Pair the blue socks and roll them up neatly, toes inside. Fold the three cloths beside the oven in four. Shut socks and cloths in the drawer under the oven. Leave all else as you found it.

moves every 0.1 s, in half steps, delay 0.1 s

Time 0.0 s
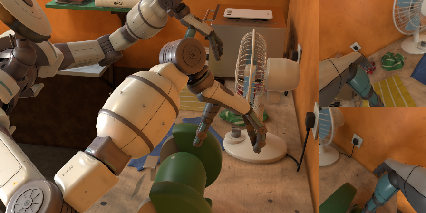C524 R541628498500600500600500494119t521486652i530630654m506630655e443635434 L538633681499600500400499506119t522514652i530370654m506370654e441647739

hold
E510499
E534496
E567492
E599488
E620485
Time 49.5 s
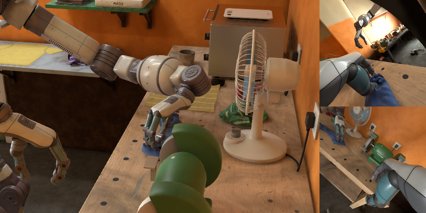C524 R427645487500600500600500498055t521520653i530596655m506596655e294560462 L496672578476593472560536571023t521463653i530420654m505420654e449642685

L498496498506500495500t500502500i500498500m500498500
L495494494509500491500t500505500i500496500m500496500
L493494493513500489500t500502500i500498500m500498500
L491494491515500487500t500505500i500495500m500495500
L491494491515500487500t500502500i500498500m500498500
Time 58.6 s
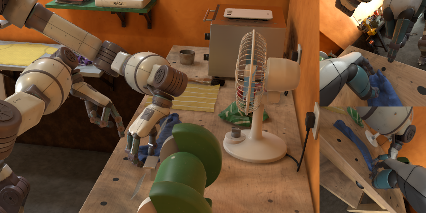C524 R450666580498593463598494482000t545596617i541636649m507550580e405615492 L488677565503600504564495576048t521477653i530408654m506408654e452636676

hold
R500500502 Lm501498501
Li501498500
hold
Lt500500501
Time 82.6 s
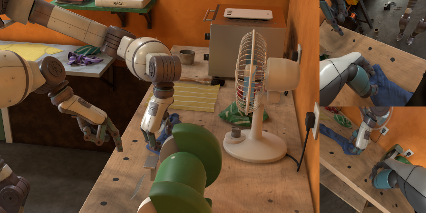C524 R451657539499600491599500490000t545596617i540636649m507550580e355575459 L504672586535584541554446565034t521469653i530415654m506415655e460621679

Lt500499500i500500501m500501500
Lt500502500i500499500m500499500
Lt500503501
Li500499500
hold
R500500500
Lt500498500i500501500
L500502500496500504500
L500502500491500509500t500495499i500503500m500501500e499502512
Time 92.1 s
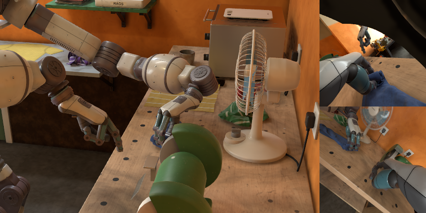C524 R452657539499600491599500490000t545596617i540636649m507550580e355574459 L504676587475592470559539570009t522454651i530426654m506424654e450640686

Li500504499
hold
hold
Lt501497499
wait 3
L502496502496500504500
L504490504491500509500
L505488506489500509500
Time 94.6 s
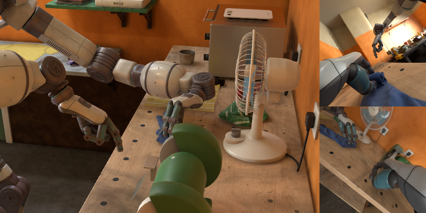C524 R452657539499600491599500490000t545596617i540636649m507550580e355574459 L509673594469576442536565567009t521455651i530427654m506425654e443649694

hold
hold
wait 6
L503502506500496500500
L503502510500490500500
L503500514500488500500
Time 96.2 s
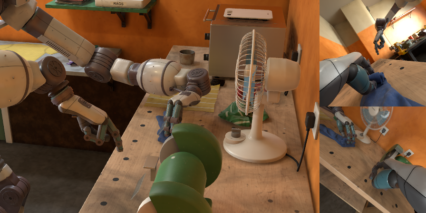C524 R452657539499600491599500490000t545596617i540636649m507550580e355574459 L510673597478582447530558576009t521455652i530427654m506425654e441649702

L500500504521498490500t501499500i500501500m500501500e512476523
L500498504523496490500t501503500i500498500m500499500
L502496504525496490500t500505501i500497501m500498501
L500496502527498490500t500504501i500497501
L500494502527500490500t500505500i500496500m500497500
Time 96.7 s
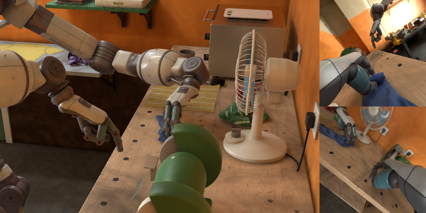C524 R451657539499600491599500490000t545596617i540636649m507550580e355574459 L511673598487593466532536587016t521460653i530424655m506423654e444643707

L500494502527500490500t500502500m500499500
L500496500529498489500t500502500i500496500m500498500
L500496500529498489500m500498500
L500496500525498492500t500502500i499497500m500498500
L500496498523498492500
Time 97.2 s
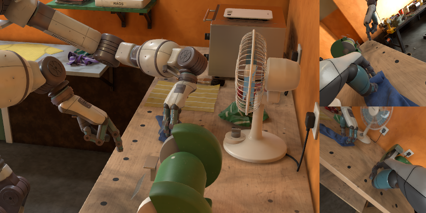C524 R452657539499600491599500490000t545596617i540636649m507550580e355574459 L511672600497600492534509594024t521463653i530419655m505420655e450635706

L498496498523500492500t500502500i500497500m500498500
L498494498523500492500t500502500
L500496498523498492500i500498500m500498500
L500496498521498492500
L500498498512500495500
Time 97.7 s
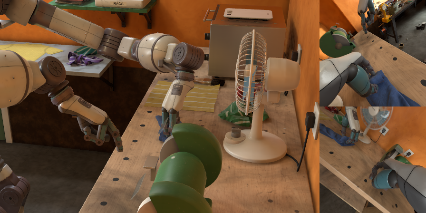C524 R452657539499600491599500490000t545596617i540636649m507550580e355574459 L512671601504599514532485594030t521466653i530415655m505417655e454628702

hold
L500500502i500501500
L500500502500500500500
Li501501500
Li501501500
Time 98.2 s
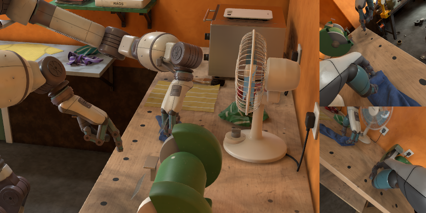C524 R452657539499600491599500490000t545596617i540636649m507550580e355574459 L512671601506598517532482593030t521466653i530416655m505417655e454628702

hold
Li500501500
hold
hold
hold
hold
hold
hold
hold
Li499501500
hold
hold
hold
hold
Li500499500
hold
Li501499500
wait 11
Li499500500
hold
hold
Li500501500
hold
hold
hold
L500496500494500503500t501502500i501499501m500499500
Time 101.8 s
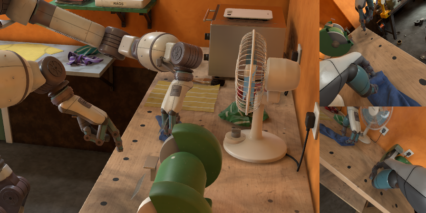C524 R452657539499600491599500490000t545596617i540636649m507550580e355574459 L512671601506598517532482593029t521466653i529418654m505417655e454628702

L500492502486500505500i501498501e495504514
L500492504484500505500t500502500i500498500m500498500
L502492504484500505500t500501500m500499500
L500492502482500506500t500502500i500498499m500498499
L500492502482500506500t500501500m500499500
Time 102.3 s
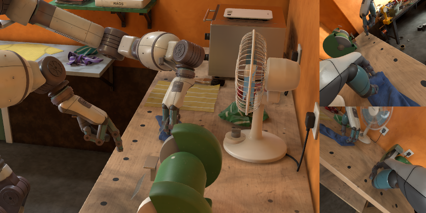C524 R452657539499600491599500490000t545596617i540636649m507550580e355574459 L512669601501600503532497595034t521469653i530415655m505415654e452630706

L500492500486500505500t500504500i500496500m500497500
L502492498490500505500t500502500i500498500m500498500
L500494498492500503500t500505500i500496500m500496500
L498494498494500503500t500502500i500499500m500499500
L498492498494500503500t500504500i500496500m501496500
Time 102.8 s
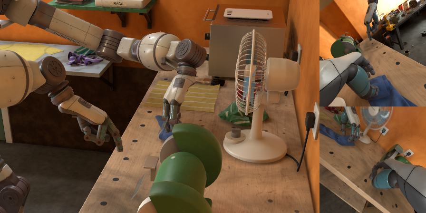C524 R452657539499600491599500490000t545596617i540636649m507550580e355574459 L511667600498600493532507594042t521473653i530411654m505411654e451633707

L500490496492500503500t500502500i500498500m501498500
L500492496492500503500t500505500i500496500m500496500
L500492498492500503500t500505500i500496500m500496500
L500496498
hold
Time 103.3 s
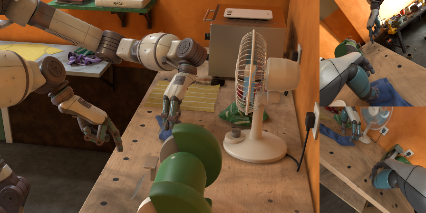C524 R452657539499600491599500490000t545596617i540636649m507550580e355574459 L511665599495599487532514594054t521479653i530405654m506405654e450634707

hold
L500500500
Lt500501500i500499500m500499500
L500502500502502500500t500503500i500497500m500497500
L502504498504504498500t501501500i500499500m500499500
L502504498506504497500t501504500i500496500m500496500
L500504498506504497500t500501500i500498500m500499500
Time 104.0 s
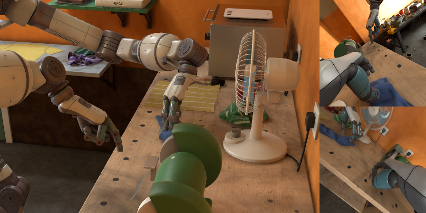C524 R452657539499600491599500490000t545596617i540636649m507550580e355574459 L511665599496599489534512593058t521481653i530403654m506403655e451633706

L500504496506504497500t500504500i500496500m500496500
L502504496506504497500t500501500i500499500m500499500
L502504498506506497500t500504500i500496500m500496500
L502506500506506497500t500501500i500499500m500499500
L502506498506504497500t500504500i500496500m500496500
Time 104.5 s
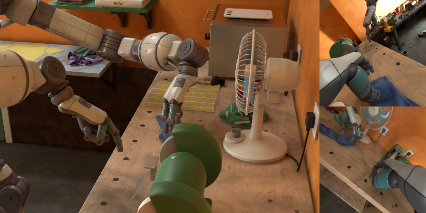C524 R452657539499600491599500490000t545596617i540636649m507550580e355574459 L512666598498600495538506592067t521485653i530398654m506398655e452631703

L502504498506504497500t500501500i500499500m500499500
L500504498506504497500t500504500i500496500m500496500
L500506498508504497500t500507500i500494500m500494500
L500514498508504497500t500508500i500492500m500492500
L500522496510502495500t500501500i499500500m500501500
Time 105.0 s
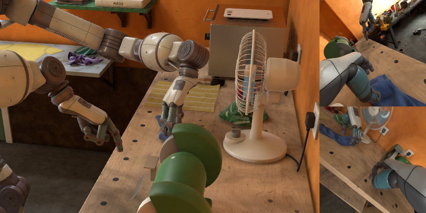C524 R452657539499600491599500490000t545596617i540636649m507550580e355574459 L512669598501600502542498591082t521493653i530391655m506391655e454630701

L500526496510500495500t500501500i499500500m500499500
L500524498510500495500t500502500i500499500m500498500
L500526498510500495500
L500524498510500495500t500499500i500501500m500501500
L500514500
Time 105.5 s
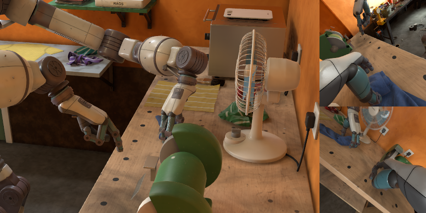C524 R452657539499600491599500490000t545596617i540636649m507550580e355574459 L512675598505599510542489590085t521495653i530390655m506389655e454630698

L500504502504500498500
L500500504
L500502504t500496500i500503500m500501500
L500502504t500492500i500505500m500503500
L502502504502498500500i500505500
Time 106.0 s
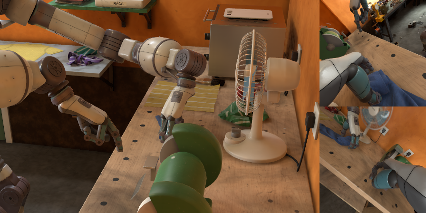C524 R451657539499600491599500490000t545596617i540636649m507550580e355574459 L512676598506599512542486590079t521491653i529392655m506391655e454630699

Lt501491500i500506500m500504500
L500502504t500495500m500504500
L500502504t500493500i500506500m500505500
Lt500496500m500505500
L502500502500498500500t500493499i500507499m500505499
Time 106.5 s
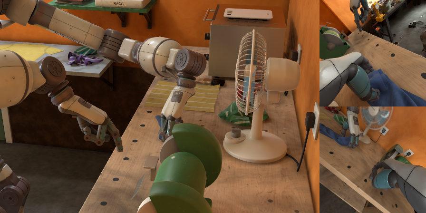C524 R451657539499600491599500490000t545596617i540636649m507550580e355574459 L512676599506599513541486590061t521480653i529401655m506398655e454630699

L502500502t500493499i500507499m500505499
L500500504498496500500t500494500i500506500m500505500
Lt500495500i500504500m500505500e501496510
L500498502498498500500t500495500i500504500m500505500
L502498502498498502500t500495499i500505500m500505500
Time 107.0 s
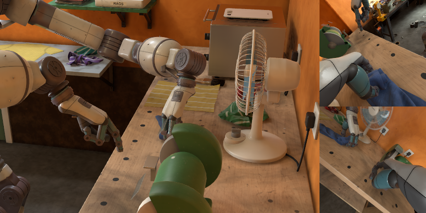C524 R452657539499600491599500490000t545596617i540636649m507550580e355574459 L513676600505599512539486591044t522472653i529409654m506406654e454629701

L500500502498498502500t500495499i500505500m500504500
L500500502498498500500t500495500i500505500m500504500
L500498502496496500500t500496500m500504500
Lt501496500i500504500m500504500
L500500504496498502500t501496499i500504499m500504499
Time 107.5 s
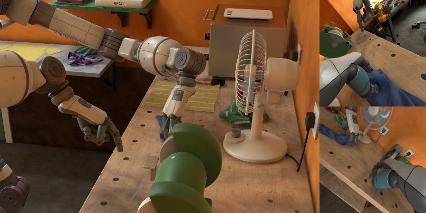C524 R452657539499600491599500490000t545596617i540636649m507550580e355574459 L513676600504599510537489592031t522465652i529416654m506413654e453630702

L502500504494498503500t500496499i500504499m500504499
L502500504494496503500t500496500i500503500m500503500
L500498504494496503500t500497500
L500498504492498503500t500497500i500503500m500502500
L500498504492498503500t500496499i500504499m500503500
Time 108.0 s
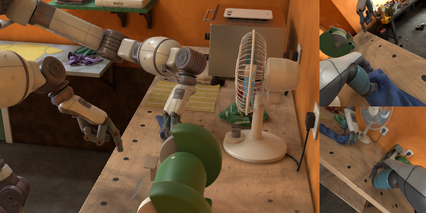C524 R452657539499600491599500490000t545596617i540636649m507550580e355574459 L513675601502600505534495594022t522461652i529420654m506417654e452632704

L500500504494498503500m500503500
L500498504494498503500m500503500
Lt501497500i500502500
hold
Lt501497500i500503500m500502500
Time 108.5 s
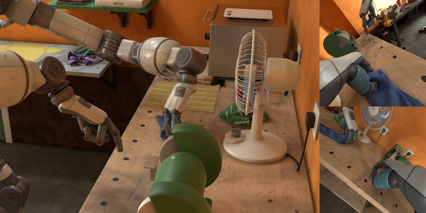C524 R452657539499600491599500490000t545596617i540636649m507550580e355574459 L513675602500600500533500594017t522459652i529423653m506420654e451633706

Lt500496499
Lm500502500
Lt500498500
Lt500500501i500501500
Lt500501501i500500501
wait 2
Lm500501500
Li500502499m500502500
Lt501496499i500504499m500503500
Lt501495499
hold
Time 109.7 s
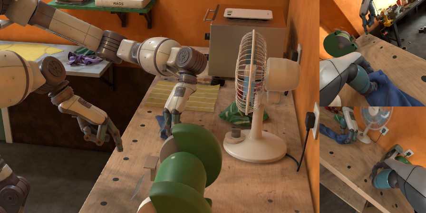C524 R452657539499600491599500490000t545596617i540636649m507550580e355574459 L513675602500600500533500594014t521458653i529425654m506424655e451633706

Li500503499m500502499
Lt500496499
hold
L500500500498498500500
L500498504492496503500
L501496510484492503500
L501494514480490506500t501496499
L501492516480490506500
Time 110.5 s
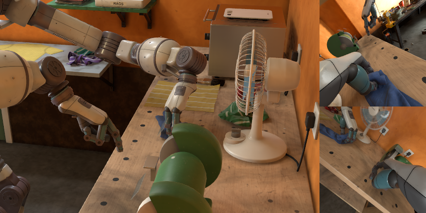C524 R452657539499600491599500490000t545596617i540636649m507550580e355575459 L513674603498600492529508595013t521458653i529426654m506424654e448636710

L501492512480490506500
L499494512480490506500
L499496512480490504500
L499498514482488502500
L499500514482488502500
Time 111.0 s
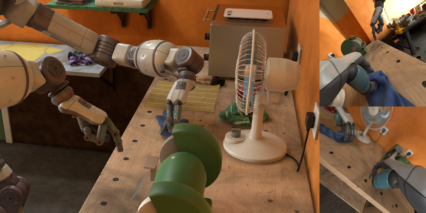C524 R452657539499600491599500490000t545596617i540636649m507550580e355575459 L513672605495596474519526595013t521458653i529426654m506424654e441643717

L499500514482488502500
L499502512480486502500
L499502512480486502500
L499502512482486502500
L499500512482488502500
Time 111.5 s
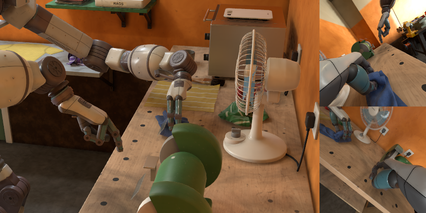C524 R452657539499600491599500490000t545596617i540636649m507550580e355574459 L513672608498590457507543590013t521458653i529426654m506424654e432650723

L497500512482488502500e466524521
L497502512482486502500e466524521
L497502512484486501500
L497504514488488501500
L497502514490488499500
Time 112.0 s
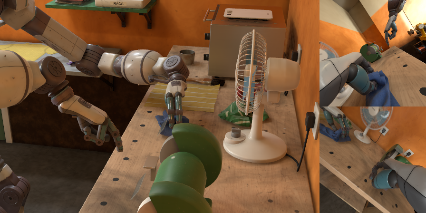C524 R452657539499600491599500490000t545596617i540636649m507550580e355575459 L512672611503583444495556583013t521458653i529426654m506424654e423656728

L495504514490488499500
L495504514490488499500
L497504514490488499500
L499502510494492499500
L498502502
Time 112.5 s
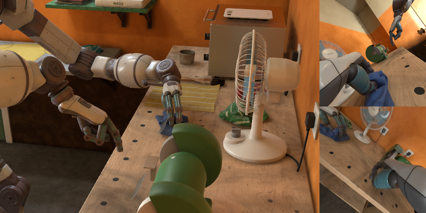C524 R452657539499600491599500490000t545596617i540636649m507550580e355575459 L512673615510578438487563577013t521458653i529426654m506424654e415661732

hold
hold
hold
hold
L498496504512500503500
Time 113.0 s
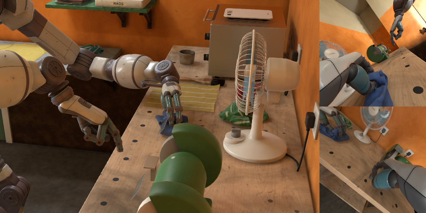C524 R452657539499600491599500490000t545596617i540636649m507550580e355575459 L512673615510578438487562577013t521458653i529426654m506424654e415661732

L497494510527500506500t501498500i500501500m500501500
L499492514531500505500t500502500i500498500m500499500
L497496512531502505500t500504500i500497500m500498500
L499494510529502505500t500505500i500495500m500496500
L499494506526500504500i501497500m500498500
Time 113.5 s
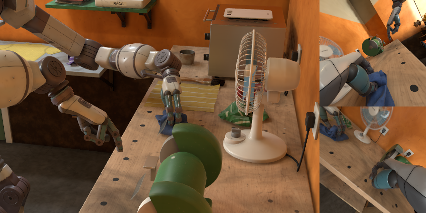C524 R452657539499600491599500490000t545596617i540636649m507550580e355575459 L511672618506591460485541590020t521462653i529422654m506422654e424649737

L499494506526500504500t501504500i500497500m500498500
L499494506524500504500m500498500
L501494506524500504500t500501500e532462497
L498496504527500506500t500501500i500499500m500498500
L500492504526500504500
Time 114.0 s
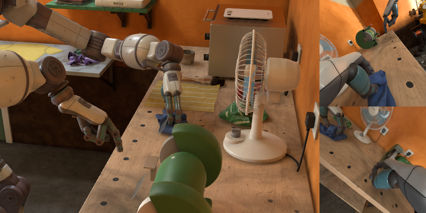C524 R452657539499600491599500490000t545596617i540636649m507550580e355574459 L511671621503599483484517597027t521466653i529419654m506418654e432640737

L498496504522500504500t500502500i500497500m500498500
L498492502m500498500
L498490502t500502500m500498500
L500490502496500500500t500503500i500498500m500497500
L500490500494500499500
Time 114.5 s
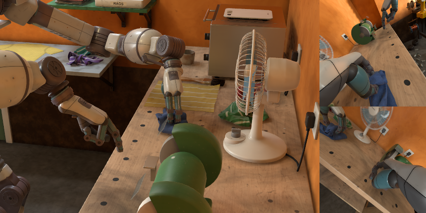C524 R452657539499600491599500490000t545596617i540636649m507550580e355574459 L510669622501600491483509598034t521469653i530415654m506415654e436636736

L500492500t500504500i500496500m500496500
L500490500496498498500t500502500i500498500m500498500
L500490500494498499500t500504500i500496500m500496500
L498492500t500502500i500498500m500498500
L500492500t500505500i500495500m500496500
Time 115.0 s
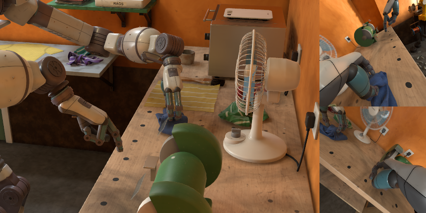C524 R452657539499600491599500490000t545596617i540636649m507550580e355574459 L510667622502599488482513598043t521473653i530411654m506410654e434637737

L502494496t500502500i500498500m500499500
L501496494t500505500i500496500m500496500
L501496494502502502500t500502500i500499500m500498500
L501496494t501505500i500496500m500495500
L501494494502500500500t501502500i500499500m500499500
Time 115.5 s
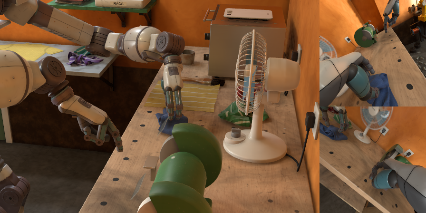C524 R452657539499600491599500490000t545596617i540636649m507550580e355574459 L511665621502599488483512598052t521478653i530406654m506406654e436636735

L499496494504500500500t500504500i500496500m500496500
L499496494t500501500i500498500m500499500
L501496494t500504500i500495500m500496500
L502496496502500500500t500506500i500495500m500495500
hold
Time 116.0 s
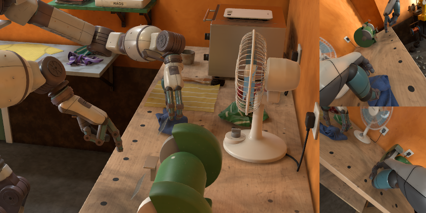C524 R452657539499600491599500490000t545596617i540636649m507550580e355574459 L511664619502600491483509598063t521483653i530400654m506400654e437635734

L500498498
hold
hold
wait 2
L500502500502502502500i500499500m500499500
L502504498502504502500
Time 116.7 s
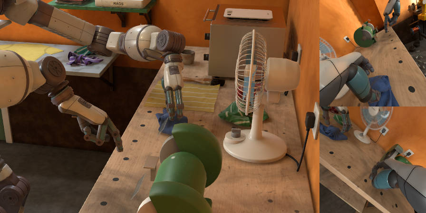C524 R452657539499600491599500490000t545596617i540636649m507550580e355574459 L511664619501600492484508598068t521486653i530398654m506398654e438635733

L502504496502504500500t500504500i500496500m500496500
L502506496504504500500t500501500i500499500m500499500
L502504496504504500500t500503500i500496500m500497500
L500504496504504502500t500501500i500499500m500499500
L500506496504504502500t500504500i500496500m500496500
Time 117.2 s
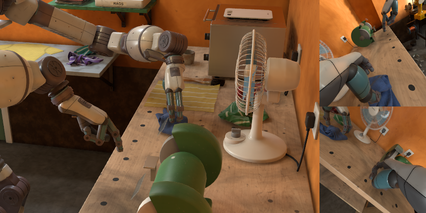C524 R452657539499600491599500490000t545596617i540636649m507550580e355574459 L511665618501600495488505599075t521489653i530394654m506395654e440634731

L502506496504506500500t500501500i500499500m500499500
L502504498t500504500i500497500m500496500
L502502498502504500500t500501500i500499500m500499500
L502504496504504500500t500504500i500496500m500496500
L502504496504504502500t500501500i500499500m500499500
